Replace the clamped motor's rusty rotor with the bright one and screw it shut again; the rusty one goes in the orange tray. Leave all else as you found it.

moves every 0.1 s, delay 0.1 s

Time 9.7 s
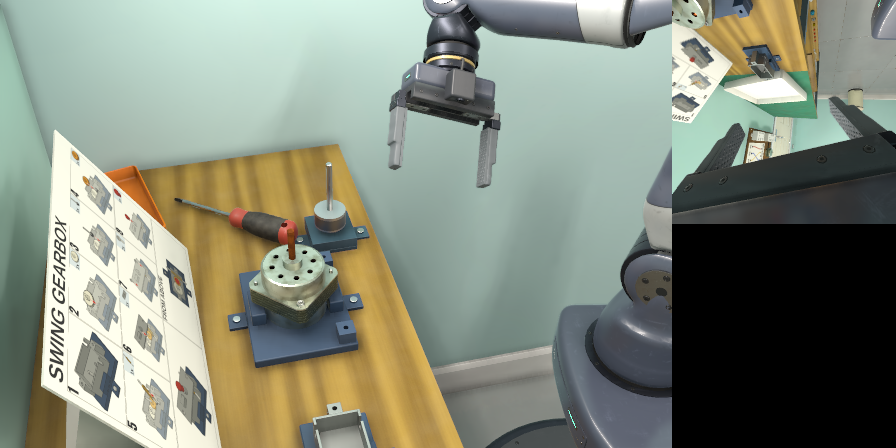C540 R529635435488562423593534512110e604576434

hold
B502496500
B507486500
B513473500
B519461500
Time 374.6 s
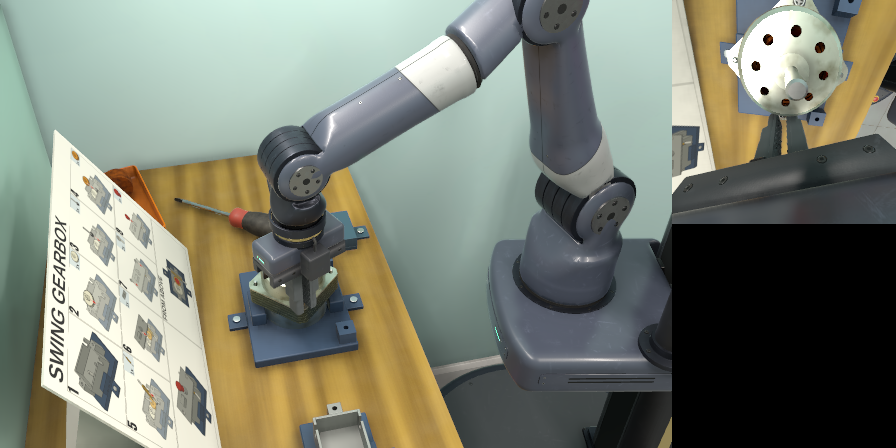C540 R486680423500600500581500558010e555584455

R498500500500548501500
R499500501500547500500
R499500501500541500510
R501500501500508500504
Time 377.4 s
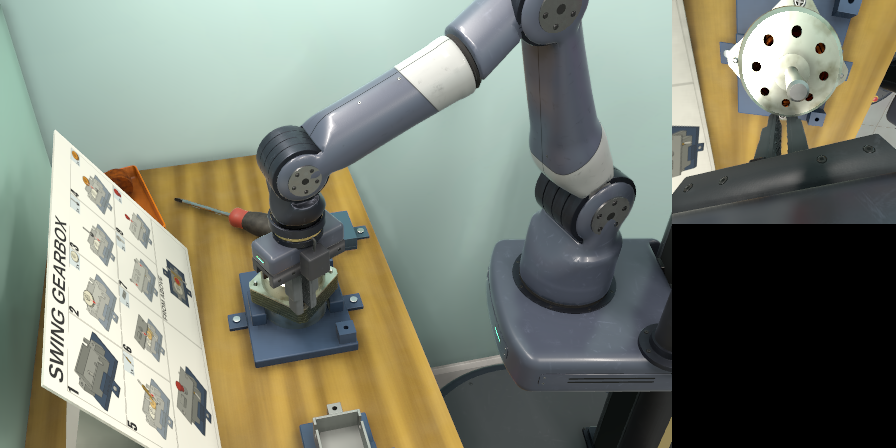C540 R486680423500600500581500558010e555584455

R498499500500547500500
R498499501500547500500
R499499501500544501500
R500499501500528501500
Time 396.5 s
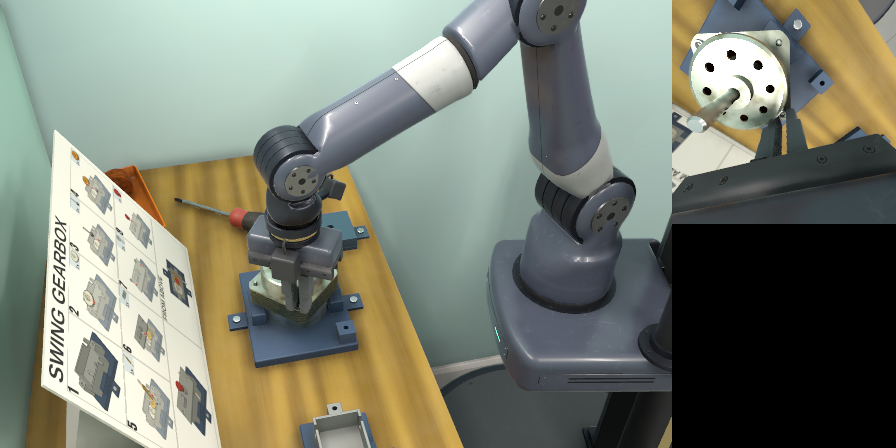C540 R485680423500600500596500471009e554585455

R503500501500454500500
R502499501500454500500
R502499501500453500500
R502499501499461500493
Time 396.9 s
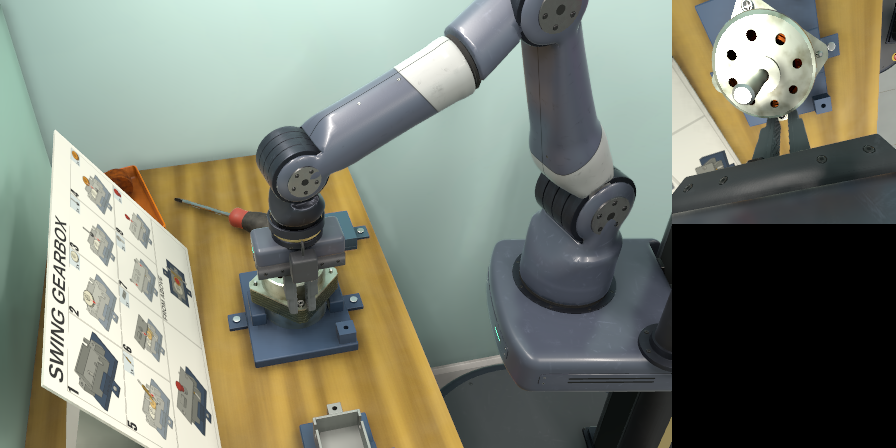C540 R486680423500600501594500534013e555584455

R501499501499492500500
R499499500500527500500
R499499500500543500500
R498499500500547500500
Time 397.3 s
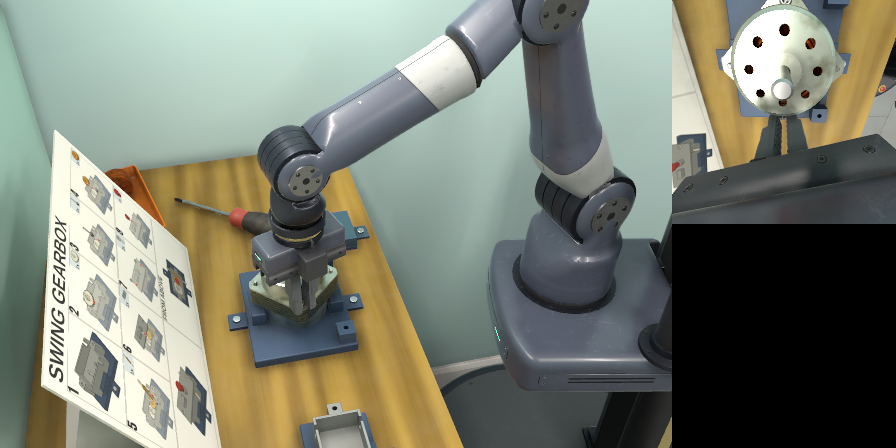C540 R486680423500600500589500546010e555584455

R498499501500548500500
R499499501500543501500
R500499501500526501500
R501499501500509500500
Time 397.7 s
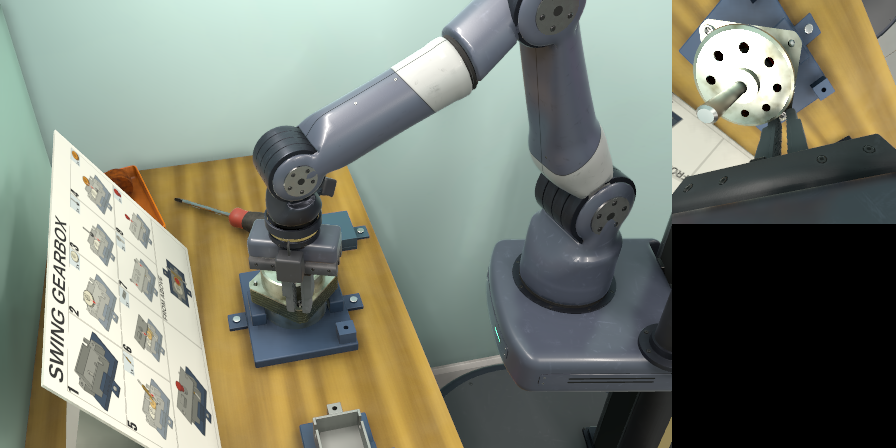C540 R485680423500600500598500479010e554585455

R501499501
hold
R501499501500497500510
R502499501500481500504
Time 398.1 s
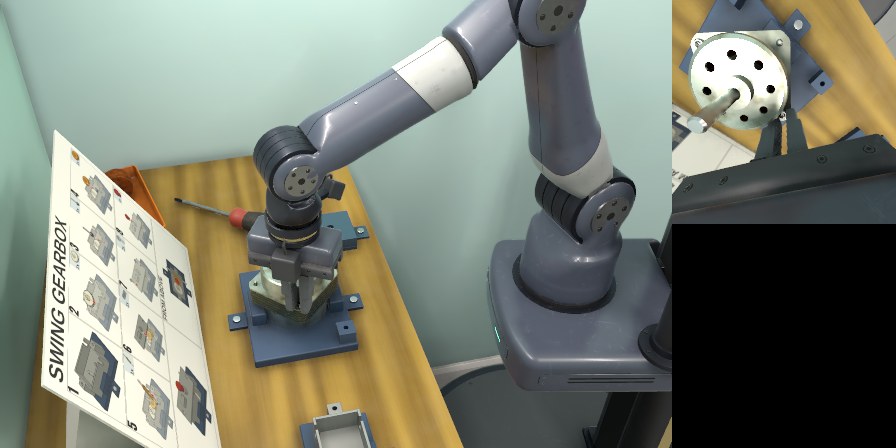C540 R485680423500600500596500472010e554585455

R503499500500464500500
R503500501500455499500
R502500501500454499500
R502499502500453500500
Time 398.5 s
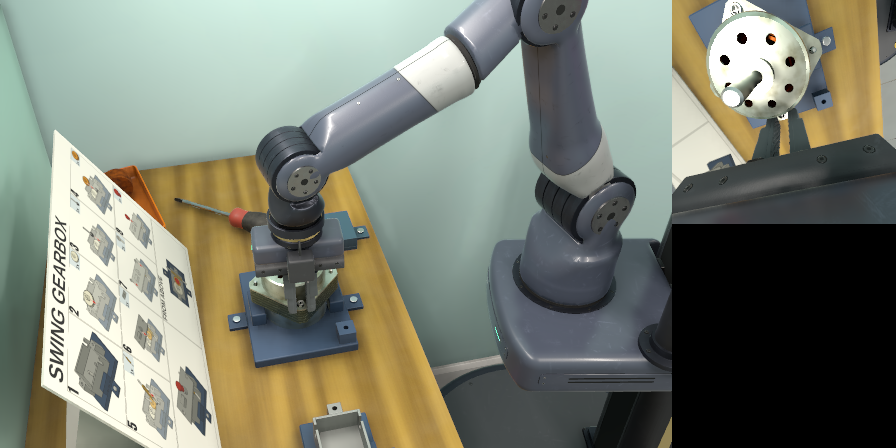C540 R486680423500600500597500525014e555584455

R502499502500459500493
R501499501500492500500
R499499500500527500500
R499500500500544500500
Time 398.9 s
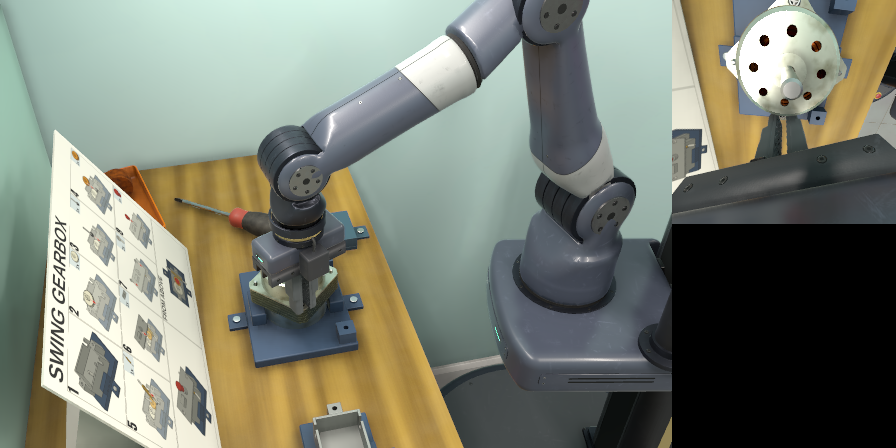C540 R486680423500600500585500553009e555584455

R499500500500547500497
R499500501500547501500
R499500501500544501500
R500500501500527500500
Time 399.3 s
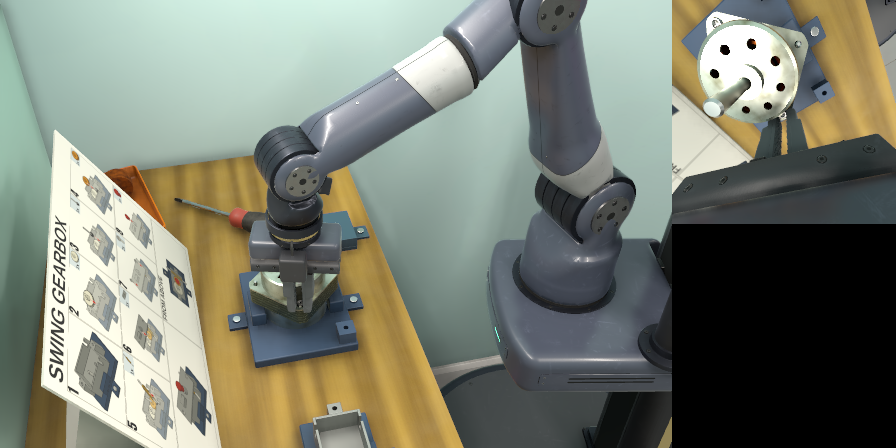C540 R485680423500600500599500487009e555584455

R501500501500510500504
R501500501500502500500
hold
hold
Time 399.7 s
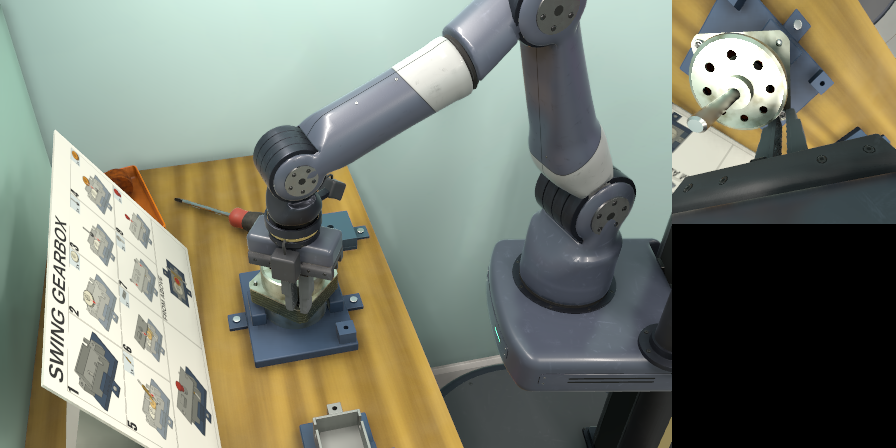C540 R485680423500600500596500471009e554585455

hold
R501500501500500500510
R501500501500500500506
hold
hold
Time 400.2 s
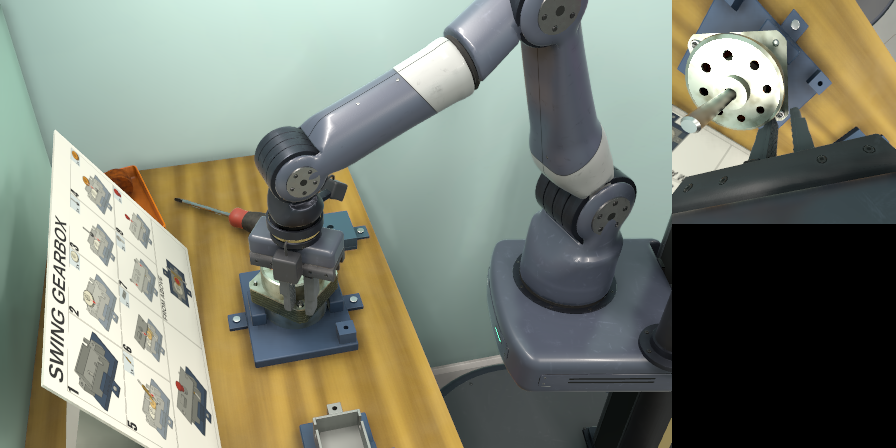C540 R485680423500600500596500471016e555585455

hold
hold
R500499501500480500500
R501499501500461500500
R502499501500453500500
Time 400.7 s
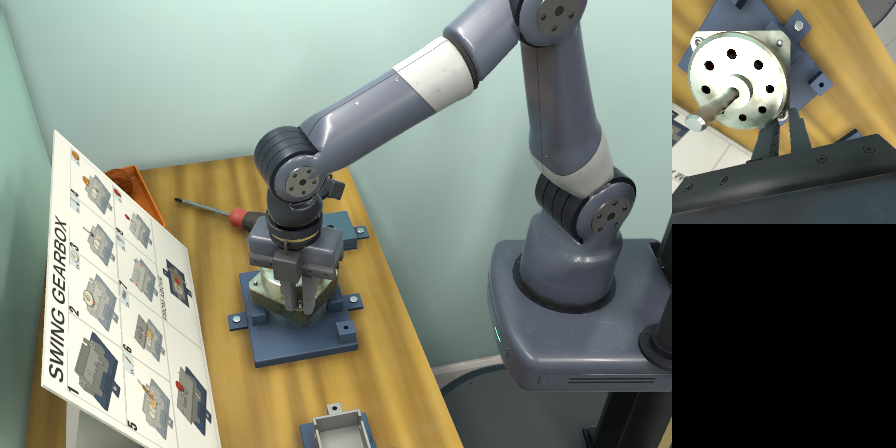C540 R485680423500600500598500481015e554585455

R503500501500453500500
R503500502500456499500
R502499502499460499500
R501499501499476500500
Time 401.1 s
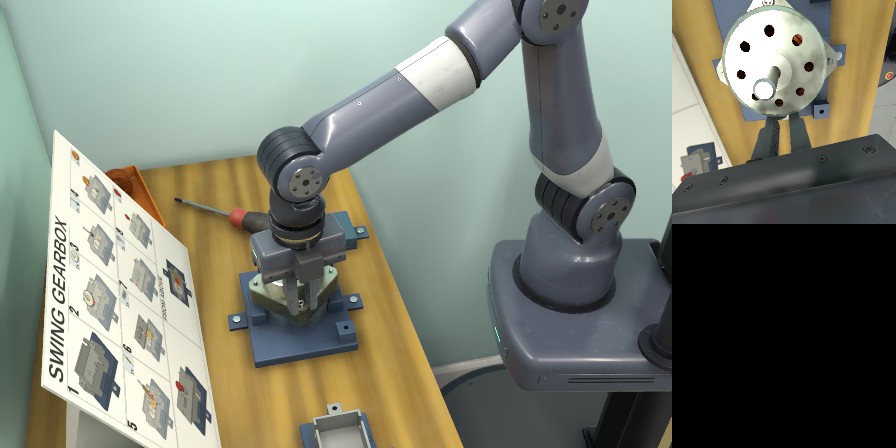C540 R486680423500600501588500548015e555584455

R501499501500492500500
hold
R500499501500500500485
hold
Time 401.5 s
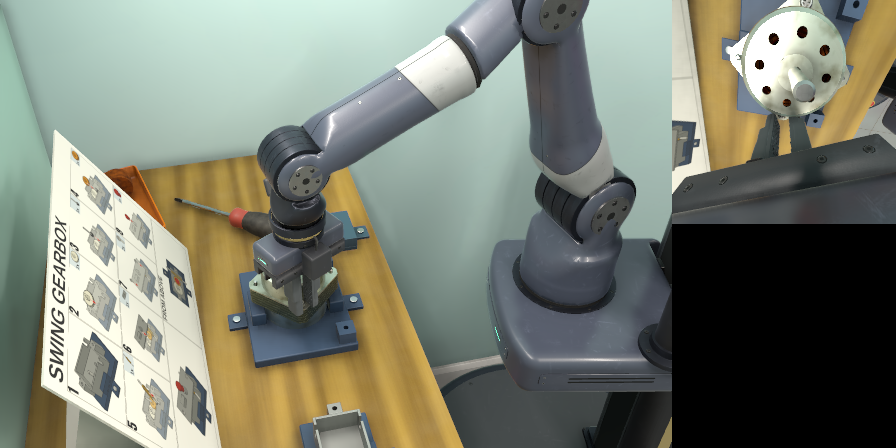C540 R486680423500600500575500566015e555584455

hold
hold
R500499500500502500500
R500500500500514500500
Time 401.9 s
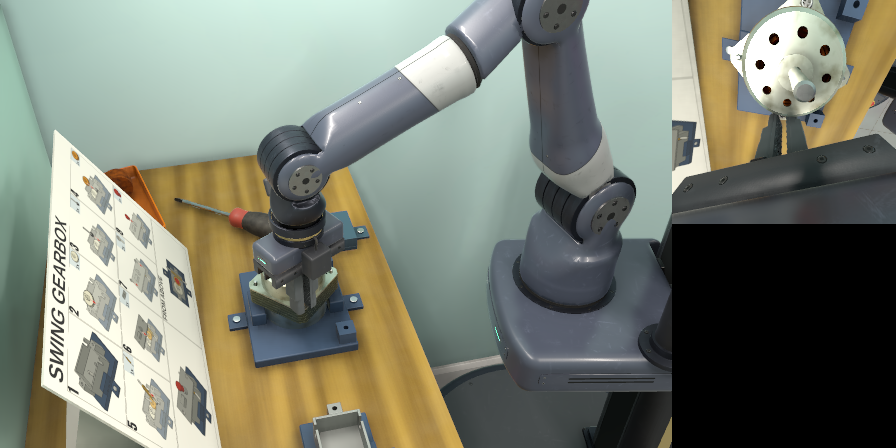C540 R486680423500600500575500566009e555584455

R499500500500526501500
R499500500500531501500
R499500500500533500500
R499500500500534500500
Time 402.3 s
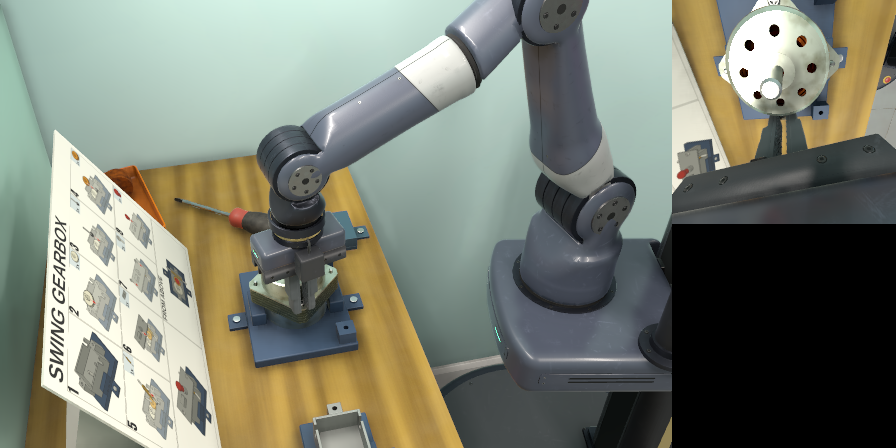C540 R486680423500600500592500539009e555584455

R499500501500535501500
R499500501500536501500
R499500501500533500500
R500500501500521500500
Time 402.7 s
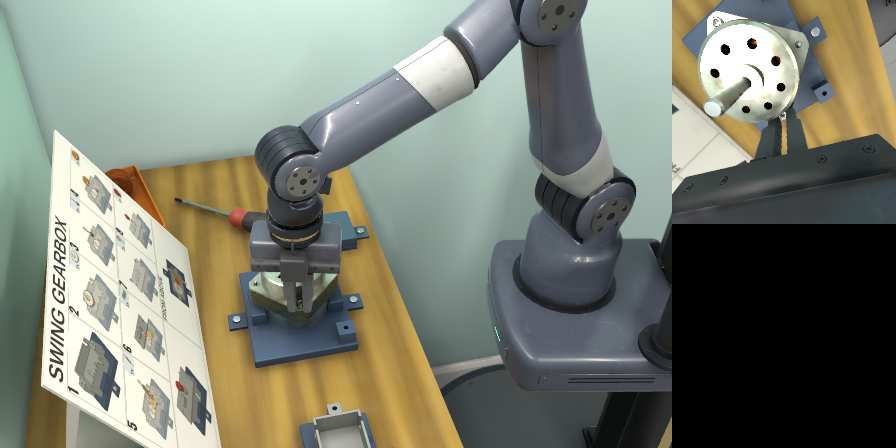C540 R485680423500600500599500489009e555584455

hold
hold
hold
R501500501500500500510
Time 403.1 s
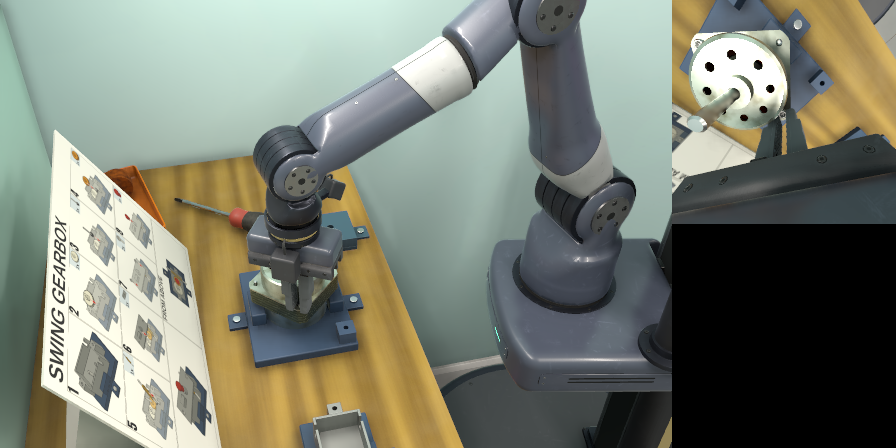C540 R485680423500600500596500471009e554585455

R501500501500500500507
hold
hold
hold
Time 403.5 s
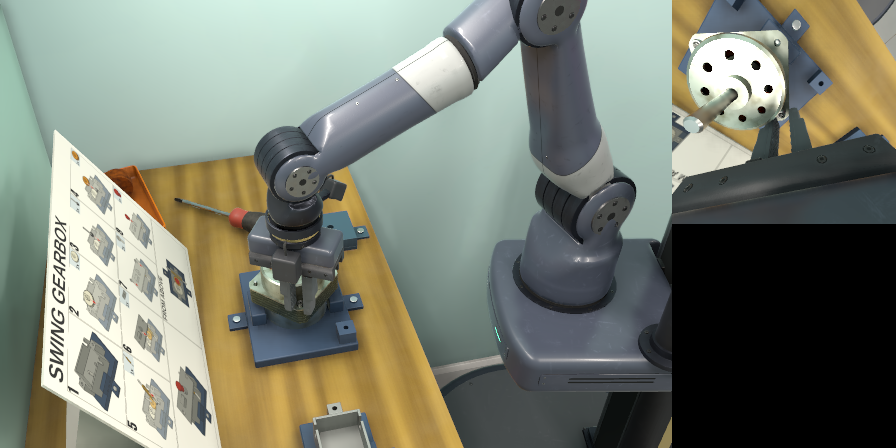C540 R485680423500600500596500471016e554585455

hold
R501499501500480500500
R501499501500461500500
R502499501500453500500
R503500501500454500500
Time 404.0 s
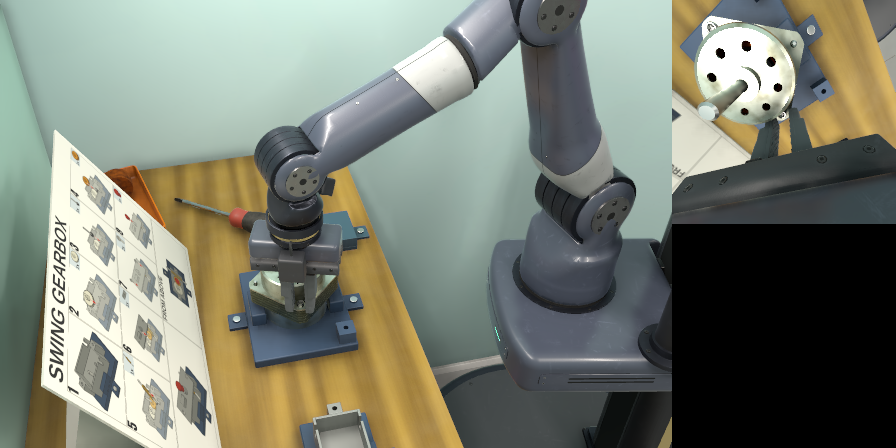C540 R485680423500600500600500499016e555584455

R503500502500456499500
R502499502500460499500
R501499501499475500500
R501499501499491500500
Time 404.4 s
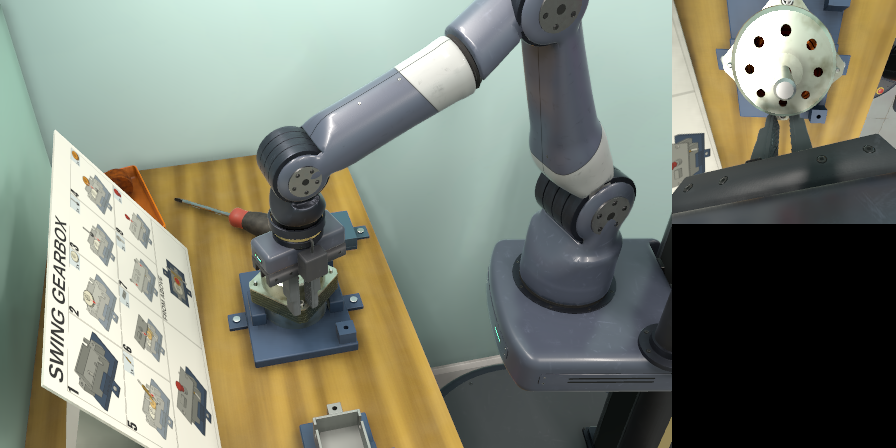C540 R486680423500600501580500560016e555584455

hold
R500499501500500500484
hold
hold
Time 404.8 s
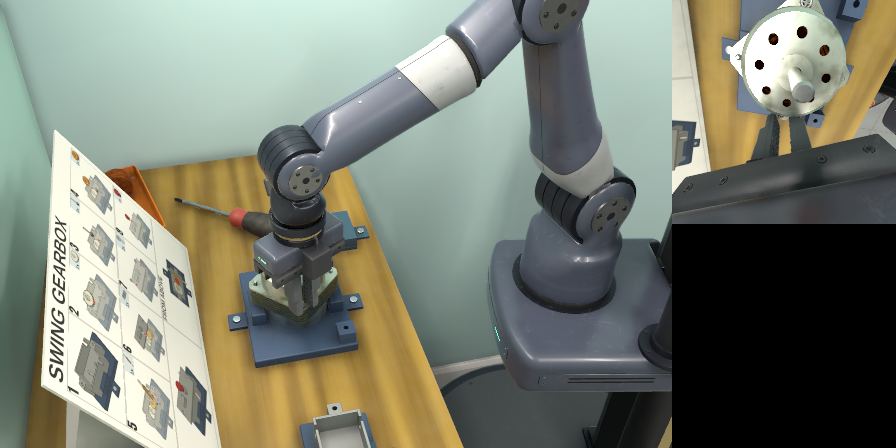C540 R486680423500600500575500566011e555584455

hold
R500499501500503500500
R500499500500514500500
R499500500500526501500
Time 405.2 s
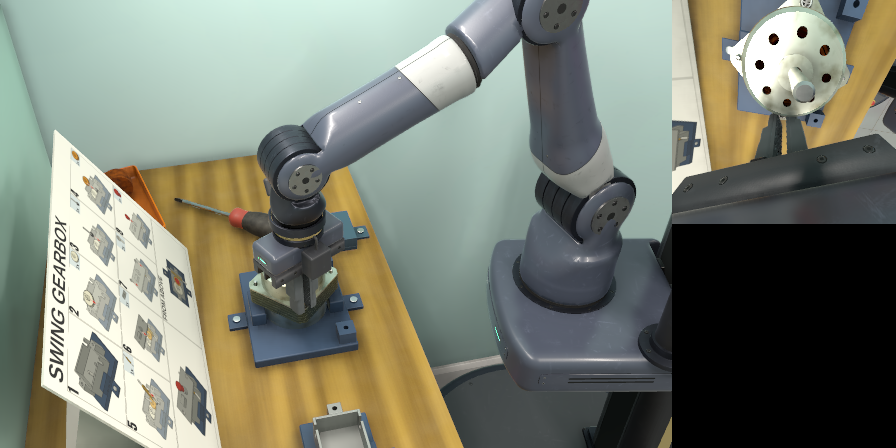C540 R486680423500600500576500565009e555584455

R499500500501532501500
R499500500500532500500
R499500500500533500500
R499500501500535500500
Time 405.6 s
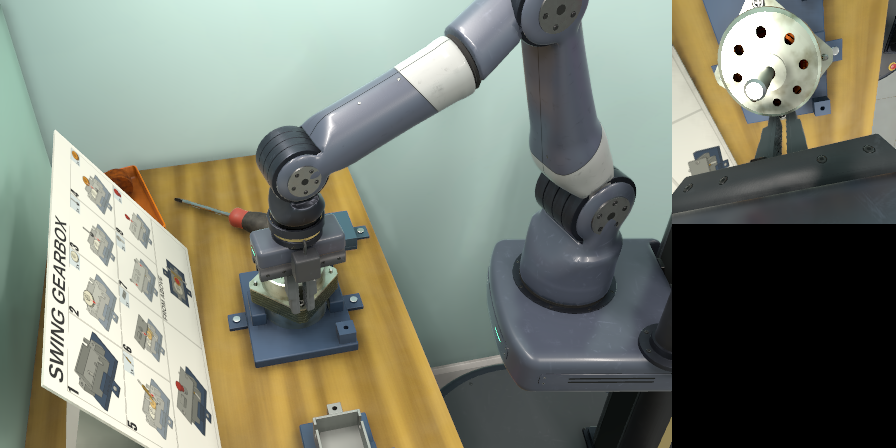C540 R486680423500600500596500528009e555584455

R499500501500535501500
R499500501500532501500
R500500501500520500500
R500500501500509500500
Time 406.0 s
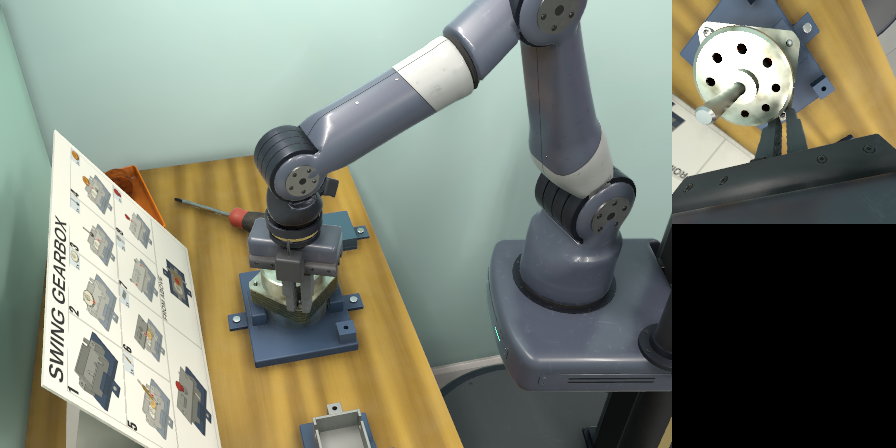C540 R485680423500600500598500479009e554585455

R501500501500502500500
hold
R501500501500500500510
R501500501500500500507
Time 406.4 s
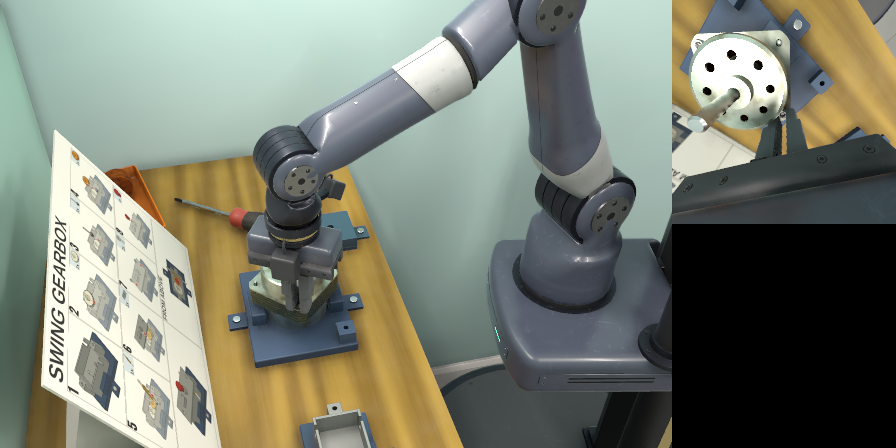C540 R485680423500600500596500471009e554585455

hold
hold
hold
hold
R500495499500497500500
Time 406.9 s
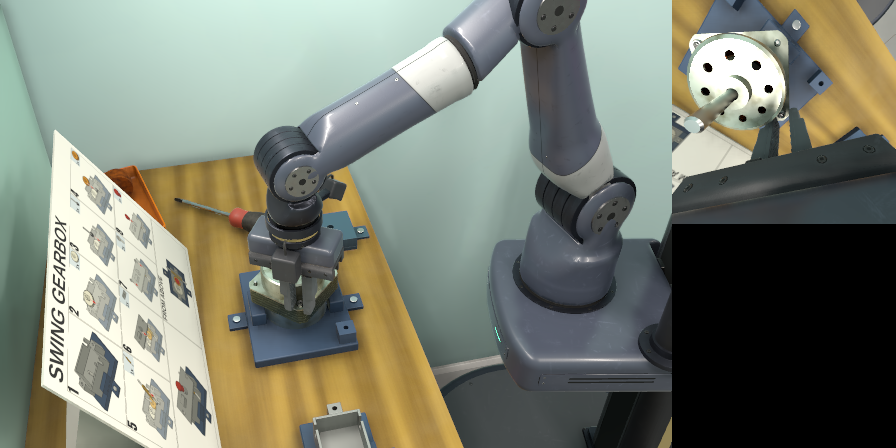C540 R485680423500600500596500471016e554585455

R501489497500495500540
R504481496500494502540
R507475495499495504540
R511466495499495505540
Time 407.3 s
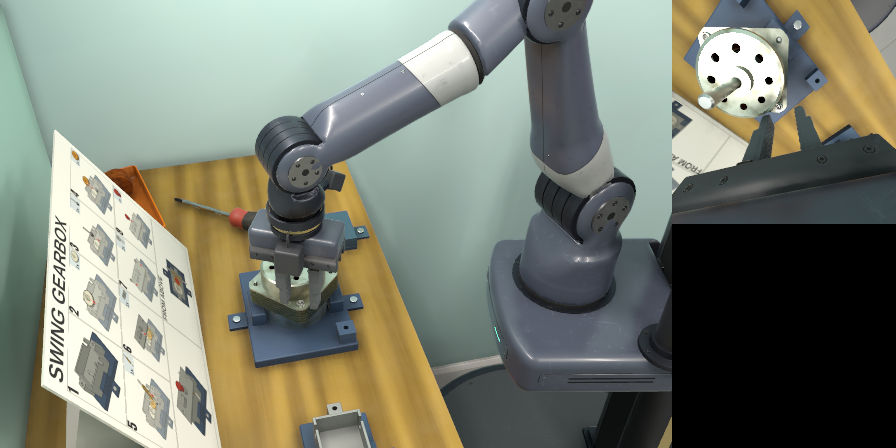C540 R486675421498600500597502478034e556584455

R514460495499496506532
R515457495499496507500
R515457495499496507500
R514459495498497507500
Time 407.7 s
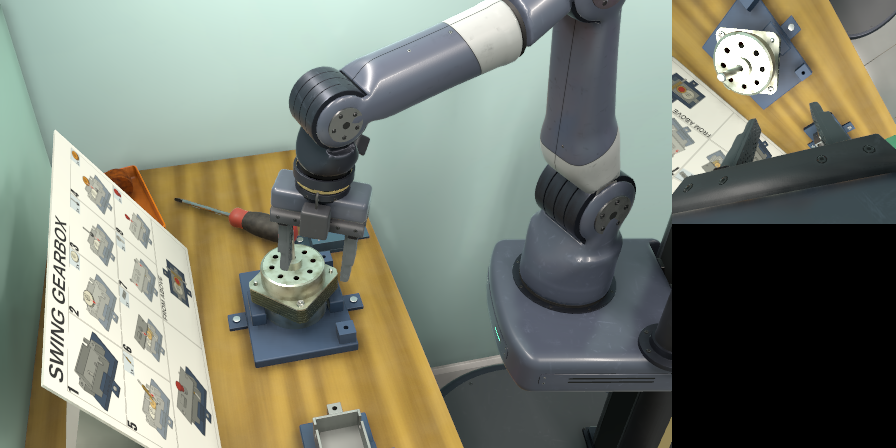C540 R492658419489599498598511484070e569579459

R513464496498497506500
R510472498499498505500
R506481498500498503500
R503491499500499501500
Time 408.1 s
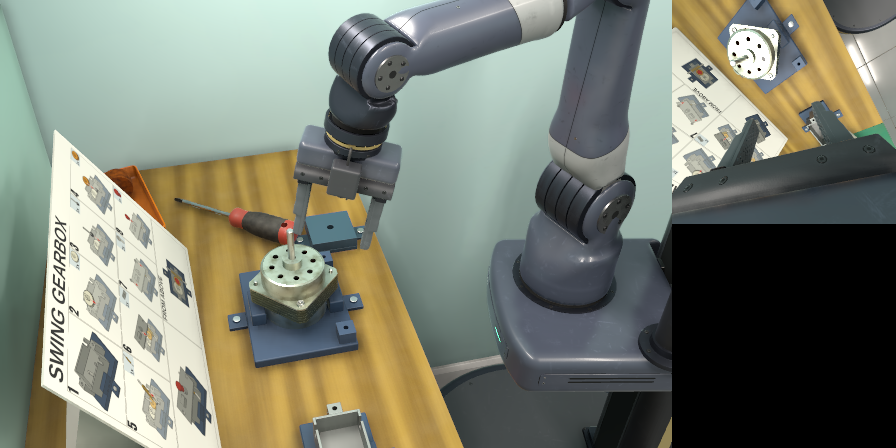C540 R497643417480598495597519487070e579577464

R501497500
hold
hold
hold
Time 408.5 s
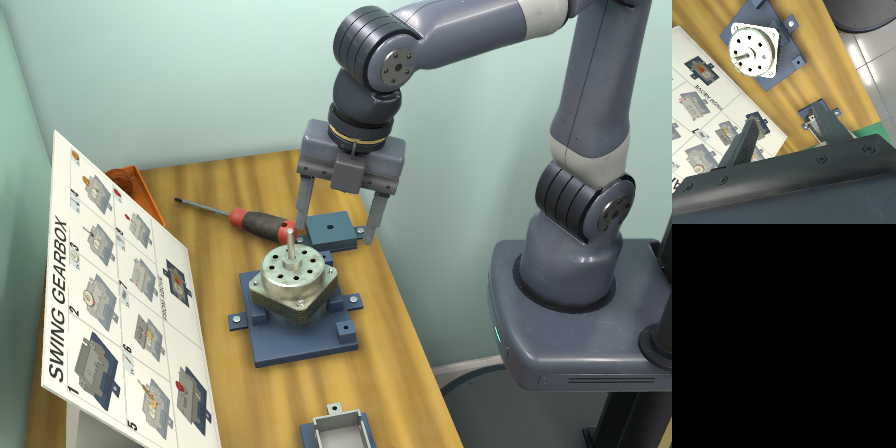C540 R497642417480598495597519488070e580577464

hold
hold
hold
hold
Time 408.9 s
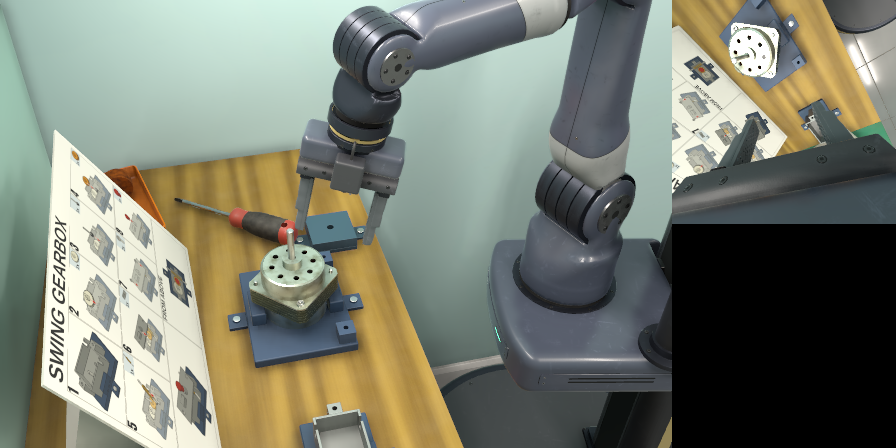C540 R497642417480598495597519488070e580577464

hold
hold
hold
hold
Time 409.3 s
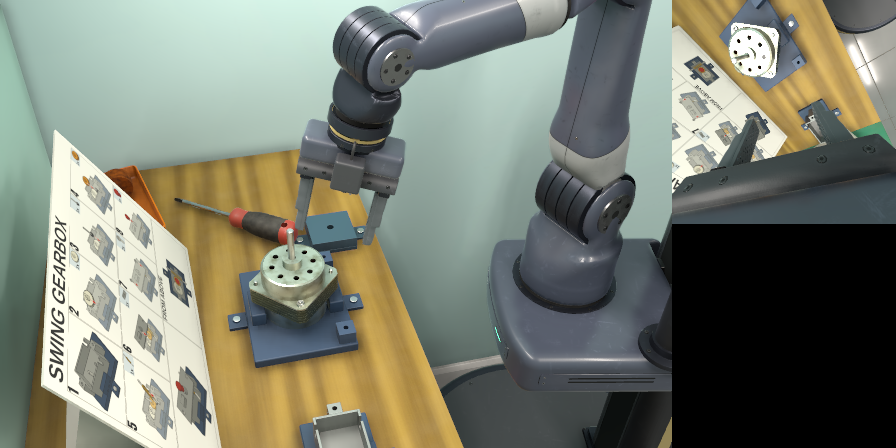C540 R497642417480598495597519488070e580577464

done
